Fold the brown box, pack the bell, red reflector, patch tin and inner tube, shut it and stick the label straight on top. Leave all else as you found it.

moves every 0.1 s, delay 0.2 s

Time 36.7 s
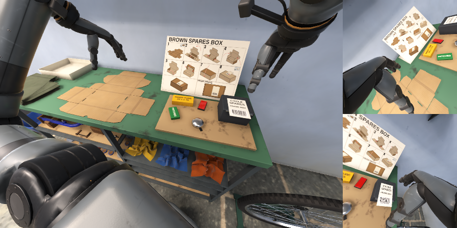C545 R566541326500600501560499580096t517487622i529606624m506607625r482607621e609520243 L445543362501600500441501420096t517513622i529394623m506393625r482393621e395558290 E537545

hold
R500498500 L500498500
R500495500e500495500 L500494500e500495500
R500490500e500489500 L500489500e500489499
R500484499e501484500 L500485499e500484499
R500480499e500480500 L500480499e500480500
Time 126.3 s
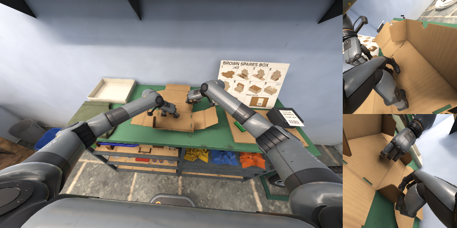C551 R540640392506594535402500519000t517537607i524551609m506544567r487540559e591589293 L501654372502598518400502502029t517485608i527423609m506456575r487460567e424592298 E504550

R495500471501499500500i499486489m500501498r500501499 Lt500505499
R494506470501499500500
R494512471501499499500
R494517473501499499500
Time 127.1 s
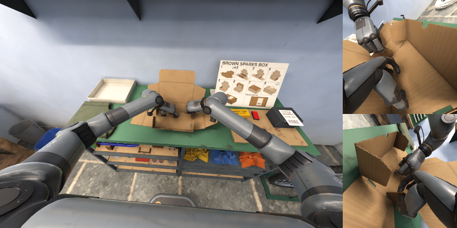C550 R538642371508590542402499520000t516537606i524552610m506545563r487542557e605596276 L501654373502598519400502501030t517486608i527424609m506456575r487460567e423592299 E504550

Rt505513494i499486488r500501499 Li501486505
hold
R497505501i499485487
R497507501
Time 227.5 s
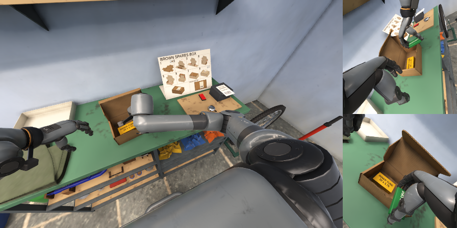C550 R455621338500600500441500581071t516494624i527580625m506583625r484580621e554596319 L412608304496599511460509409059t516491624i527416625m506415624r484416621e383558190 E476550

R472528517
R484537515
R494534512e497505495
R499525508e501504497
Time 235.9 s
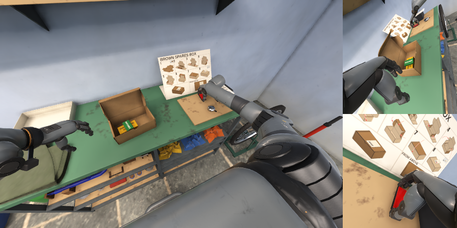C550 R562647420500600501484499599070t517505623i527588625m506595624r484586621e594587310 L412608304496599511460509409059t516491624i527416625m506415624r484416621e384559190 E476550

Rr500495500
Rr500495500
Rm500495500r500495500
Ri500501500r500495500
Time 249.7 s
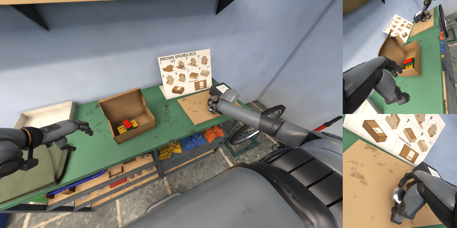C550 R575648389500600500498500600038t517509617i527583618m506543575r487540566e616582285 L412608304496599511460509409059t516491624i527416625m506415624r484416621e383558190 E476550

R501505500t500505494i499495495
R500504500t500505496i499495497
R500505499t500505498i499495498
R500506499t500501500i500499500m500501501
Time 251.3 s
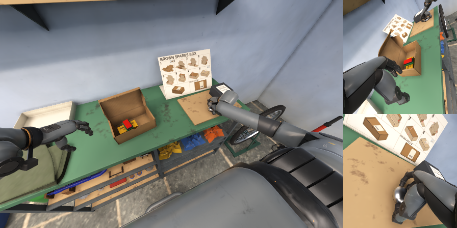C550 R575649388500600500498500600028t516517608i527577609m506544565r487541558e616582284 L412608304496599511460509409059t516491624i527416625m506415624r484416621e383558190 E476550

R490442495500499500500
R472450488500497500500
R454466481500495500500e500486508
R444482478500494500500
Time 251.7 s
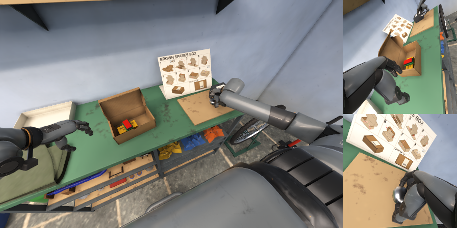C550 R571629387500600500497500600028t516517608i527577609m506545563r487542557e619574284 L411608304496599511460509409059t516491624i527416625m506415624r484416621e383558190 E476550

R440492477499493500500
R439496475499492500500
R440495475500493500500
R438495475500493500500
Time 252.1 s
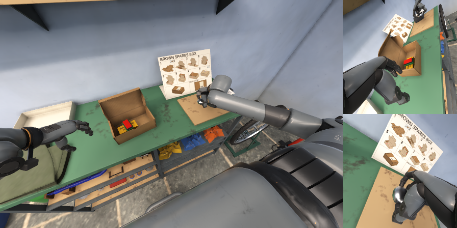C550 R547622377500600500488500599028t516517608i527577609m506545563r487542557e618573289 L412608304496599511460508409059t516491624i527416625m506415624r484416621e383558190 E476550

R439496476500493500500
R439496476500492501500
R439496475499492501500t503509498r500501499
R441496475499493500500e462518527
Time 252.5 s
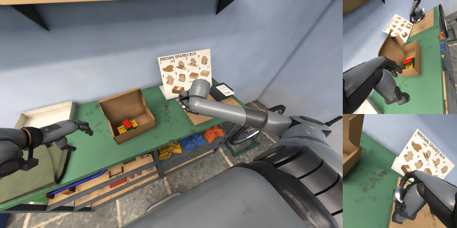C550 R517620364500600501476500597028t516517608i527577609m506545563r487542557e605584301 L412608304496599511460508409059t516491624i527416625m506415624r484416621e383558190 E476550

R440496474500493501500
R440497472500491501500
R441498472500491500500
R441500474500490500500
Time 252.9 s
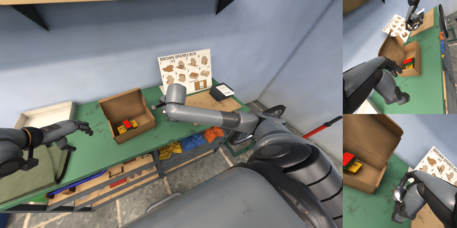C550 R493619354500600500466500594028t517517608i527577609m506545563r486543556e592590310 L412608304496599511460508409059t516491624i527416625m506415624r484416621e383558190 E476550

R442503480500489501500e453506515
R451508503500489501500e463499513
R462513526500489501500e473495510
R476517531499491501500e485496506
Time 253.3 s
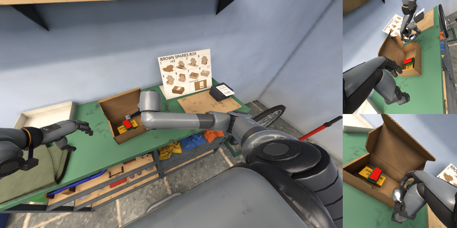C550 R466621346501600500450500587028t517517608i527577609m506545563r486543556e567595319 L412608304496599511460509409059t516491624i527416625m506415624r484416621e384558190 E476550

R487522526500492501500e493499502
R494533519500492502500e500504497
R498542514500491502500e504508494
R501546511500491501500e504509493
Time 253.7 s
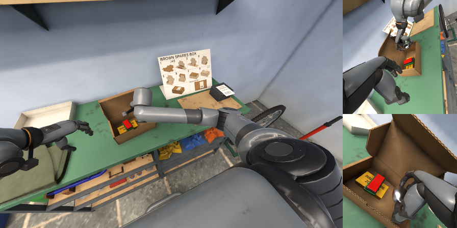C550 R458629356501600500440501580028t517517608i527577609m506545563r486543556e561594320 L412608304496599511460508409059t516491624i527416625m506415624r484416621e384559190 E476550

R501543509501493501500e502508493
R502533506500496501500e501507494
R502520503500498501500
R502512501
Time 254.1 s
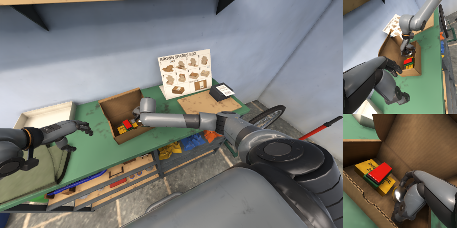C550 R457647360501600500431501573028t517517608i527577609m506545563r486543556e561597318 L412608304496599511460509409059t516491624i527416625m506415624r484416621e384559190 E476550

R502507500
hold
R501501501
hold
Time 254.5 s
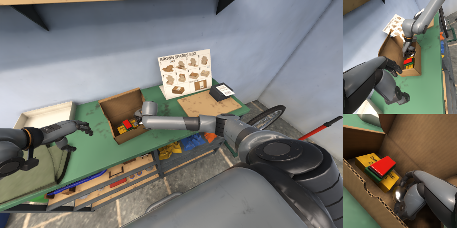C550 R457652360500600500430500572028t517517608i527577609m506545563r486543556e561599317 L412608304496599511460509409059t516491624i527416625m506415624r484416621e383559190 E476550

hold
Rt501507499i499492498 Lt500502500i500497500m500497500r500497500
Rt500502500i500497500 Lt500508500i501492500m500492500r499492500
Rt500499500i500501500 Lt500510500i501490500m500490500r499490500
Rt500499500i500501500
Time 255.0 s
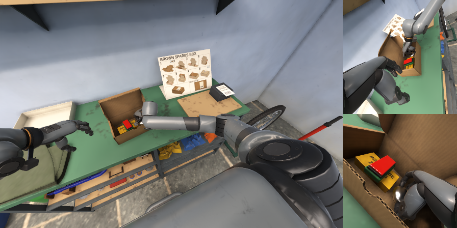C550 R457652360500600500431500572029t517516608i527577609m506545563r486543556e561599316 L412608304496599511460509409065t516494624i527412625m506412625r484412621e384559190 E476550

Rt500498500i500501501
Rt500497502i500502503
Rt500494507i500505508m500500502r500499502
Rt500494507i500504508m500500506r500499505
Rm500498507r500499505
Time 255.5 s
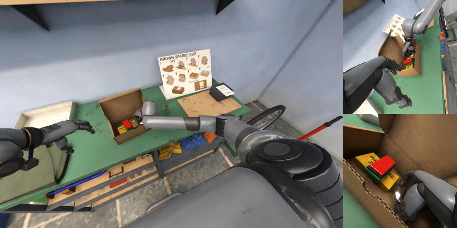C550 R457652360500600500431500572032t517514609i527580611m506545563r486543556e561599316 L412608304496599511460509409080t516502624i528405625m506405624r483405621e383559190 E476550

Ri501509505m500499508r500499505
Rt500499502i501510504r500499505
Ri501511504m500501504r500499504
R500506500i501512502r500499503 L500500503500499500500
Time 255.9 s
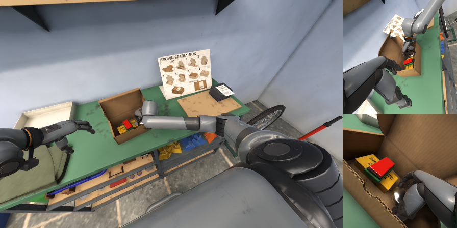C550 R457651361499600501430499572037t517508615i527579618m506543571r487542562e561599317 L411608304496599511460509409080t516502624i528405625m506405624r483405621e383559191 E476550

R500505501i501513501 L505496508500495499500
R500504501i501513500 L510491514500490499500
R500502501r500500501 L517485521501485499500
R500499501 L522481526501482499500
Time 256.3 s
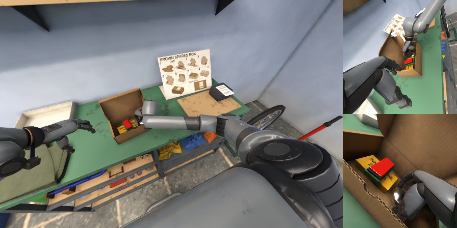C550 R457650361498600501430498572040t517508617i527584620m506544574r487540566e562599317 L412607306496599511463509407080t516502624i528405625m506405624r483405621e383560192 E476550

R500495501i500503500 L526479528502480498500
R500489500i500496499 L527478528502479498500
R500476497500502499500i499492498 L527477527502478498500
R500464494500505500500 L527477527502478499500
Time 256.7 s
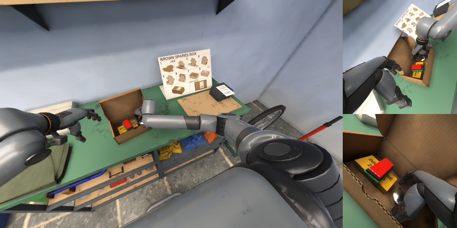C550 R457649361500600500431500572045t517508617i528594620m506544574r487540567e562598317 L422600315495599511489510401080t516502624i528405625m506405624r483405621e382570206 E476550

R501458492500508500500i500496499 L527478528502478499500
R502459490500508500500e499491507 L527478528502478498500
R506466487501505501500i500499500e506492505 L526479526502479498500
R512473483503500502500 L524481524501482498500
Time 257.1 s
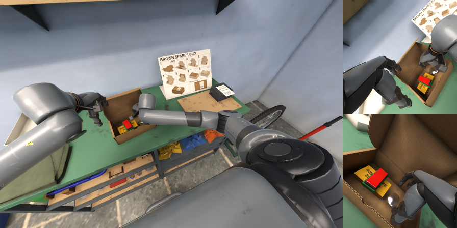C550 R457635358500600500436500577041t517507617i527586618m506544574r487540567e562596319 L433590328494599512522513403080t516502624i528405625m506405624r483405621e385577234 E476550

R522481478505494505500 L518486520501487499500
R530489476504490508500 L510490517500491499500
R536497489498490511500 L501493523497494498500
R538503506492490514500 L493495533495496497500
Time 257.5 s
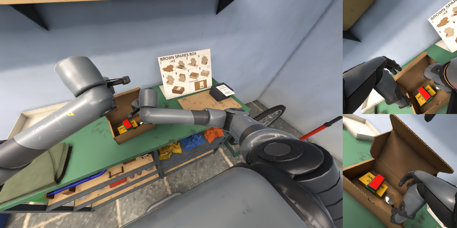C550 R463623351495600505436493577041t517507617i527585618m506544574r487540567e570594318 L443582339494599511548513413080t516502624i528405625m506405624r483405621e396575256 E476550

R539509520486491516500 L488497541493499496500
R537512526484492516500 L485499543493500495500
R524510524487494514500 L484500539493500495500e512484516
R508509518492496512500 L485502533494500495500
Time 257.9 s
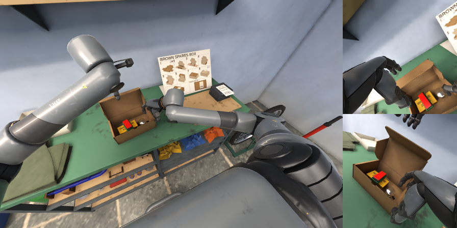C550 R478623352476597493428486568041t517507617i527585618m506544574r487540567e593589310 L441580352497600503554504416080t516502624i528405625m506405624r483405621e402570266 E476550

R494513516493496511500 L486506526494500495500
R487517515493496511500 L488510520493501496500
R490517511496497508500e488507506 L491509514495501497500
R496514504 L495507508498500498500
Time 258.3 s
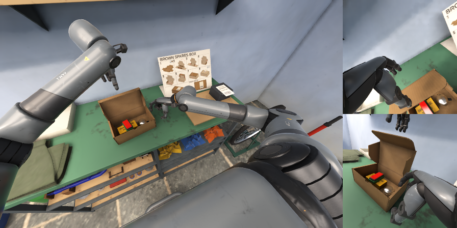C550 R483628360459588476425482564041t517507617i527585618m506544574r487540567e597584309 L435581366505600492554490417080t516502624i528405625m506405624r483405621e408565273 E476550

R499509500 L498502502500500499500
R500507498
R501506498 L500499499
hold
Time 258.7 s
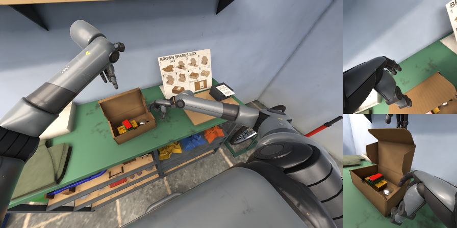C550 R479634363453584472425479562041t517507617i527585618m506544574r487540567e593587310 L433584370509599487553484417080t516502624i528405625m506405624r483405621e410563275 E476550

hold
Ri500498501
Ri500498501
Ri500497501
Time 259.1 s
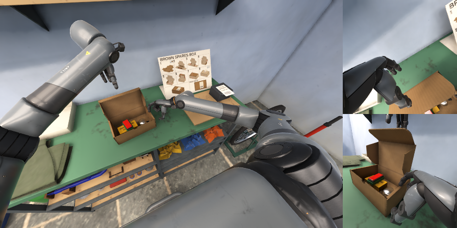C550 R479634363453584473425478562041t517507617i527586618m506544574r487540567e594587310 L433584370509599487553484417080t516502624i528405625m506405624r483405621e410563275 E476550

L499501501
hold
Ri500497500
hold
Ri500497500
hold
R501503499 L501505498t501495500i500505500m500506500r501506500
R501500499i499496501 L505513493t501489500i499510500m500511500r501511500
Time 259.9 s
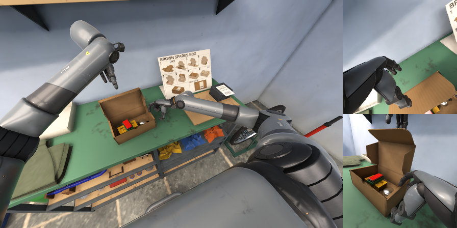C550 R480634363452584473425478562041t517507617i527586618m506544574r487540567e594587310 L433584370509599487553484417080t516502624i528405625m506405624r483405621e410563276 E476550

R501499500 L506520490t500488500i499511500m500512500r501512500
R502499500499500499500 L505522491t500493500i500505500m500502500r500505500
R502502500i500497500 L507521489t500493500i500503500m500502500r500505500
R501506500 L511517483t500499500m500502500r500502500
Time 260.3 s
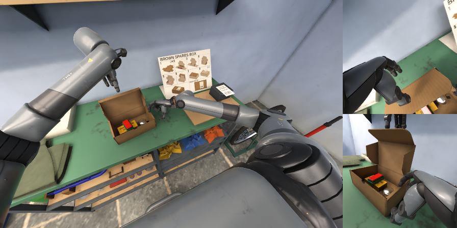C550 R480634362453584472425479562041t517507617i527584619m506544574r487540567e594586310 L435589367509599487553485417061t517492624i527414625m506415624r484415621e409567273 E476550

R501507500i500499499 L513515479t500499500m500501500r500503500
L513515479t501488499i499508500m500504500e492511489
Ri500499500 L513517480501500501500t501477496i499514498m500507499
R501506501 L512519480503500502500t502475495i499515498m500509499
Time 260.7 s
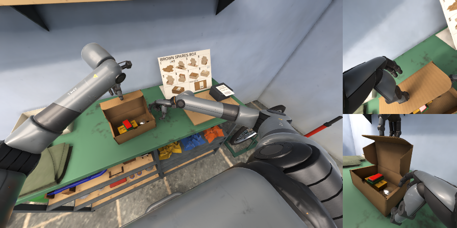C550 R480634363453584472425478562040t517507617i527584618m506544574r487540567e594587311 L439596361509599488553485417055t517488624i527417625m506417625r484419621e407574270 E476550

L512520480507500504500t499510501i500496500m500500501
Ri500499501 L512522481511500507500t499520503i501491501m500497501
L511523484515500510500t499524502i501489501
L509522487520500513500t500515500i501494500
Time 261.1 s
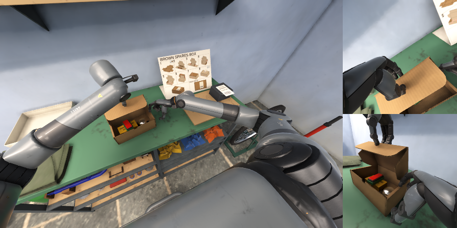C550 R480634363452584472425478562041t517507617i527585618m506544574r487540567e594587311 L445604351503600496554495416035t517475622i526425624m506422625r484420621e402582262 E476550

Ri500499501 L507522490523500514500t500509500i500499500
L505522492523500514500t500501500
L503522495523500514500t500489500i500504500m500502500e499511489
L502523499524500514500t501482499i500506499m500503499r500505500e502509493
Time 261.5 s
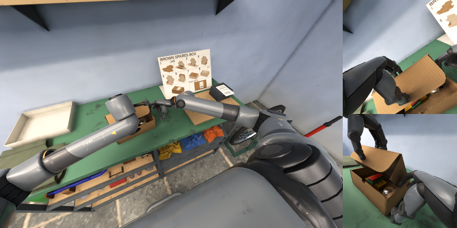C550 R480634363452584472425478562041t517507617i527585618m506544574r487540567e594587311 L448612346486597522552526419059t517494623i527417625m506420625r484420621e400587256 E476550

L501523499522500513500t501489500i500503500e505511495
Ri500499500 L502524497518500511500t501494500i500502500m500503500r501506500e507512497
L503521497511500507500t500496500i500502500r500501500
L503514497501501501500t500495500i500503500m500503500r500501500
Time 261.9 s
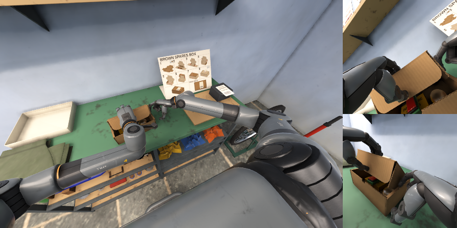C550 R480634363452584472425478562041t517507617i527585618m506544574r487540567e594587311 L449621345466577554542564436045t517484623i526422624m506422624r485423621e402593252 E476550

R500503501 L503507497491500495500t501494500i500503500m500503500
R501498501 L502501497483500490500t501494499
R501492501 L502499497478500487500t501496500i500502500e496496499
R500486501i500500501 L502499497477500486500t500498500i500501500
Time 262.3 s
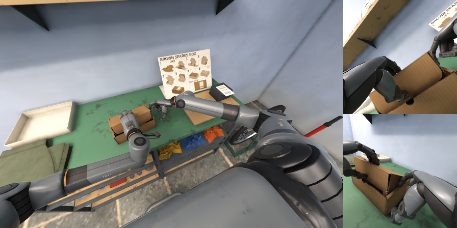C550 R480634363453584472425478562041t517507617i527585618m506544574r487540567e594586311 L451625342467579552543562434044t517483624i526423625m506423625r485424621e402594250 E476550

R502483501i500501500 L503501496478500487500t500499500m500502500
R506482501 L503504495481500489500t500504500i500499500m500500499r500498500
R510483501 L503508496485500491500t500506500i500496500m500497499r500496500e501498503
R510489501 L502511497490500493500
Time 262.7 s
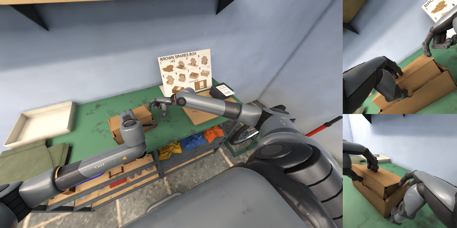C550 R481628363454584472425479562041t517507617i527585619m506544574r487540567e596583311 L452626339485596523552528419041t517481624i526424625m506422625r485424621e402593250 E476550

R505496501
L500502500499500499500r500499500
hold
hold
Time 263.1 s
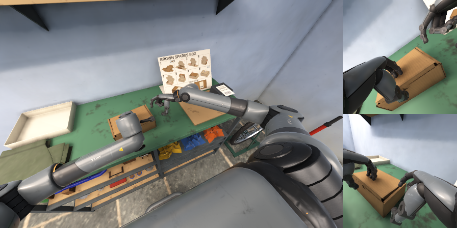C550 R484624363454584472425479562041t517507617i527585618m506544574r487540567e598581310 L453629338493599512554514417050t517486624i527420625m506419624r485421621e402593250 E476550

R503498501 L501504499498500499500
R506496501 L501507498496500498500m500501501
R508495501 L501510498
R508496501 L500511499m500502501
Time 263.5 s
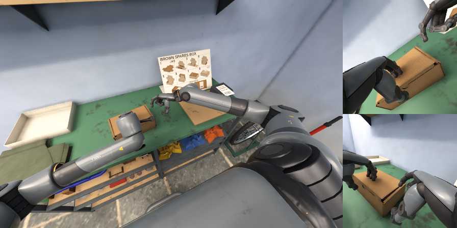C550 R485624364454584472425479562041t517507617i527585618m506544574r487540567e598581310 L454630337494599510554511416051t517486624i527420625m506418624r484420621e402593251 E476550

R505498501 L500507500499500500500m500503500
hold
L500505500
R500500501
